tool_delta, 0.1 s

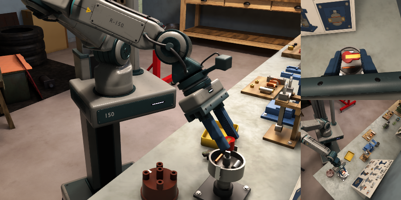R 162 336 525, 51 78 -38, -60 0 -80, 37. Camera 490, 0 42 91, 100 0 0

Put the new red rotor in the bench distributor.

R496500505500500500472
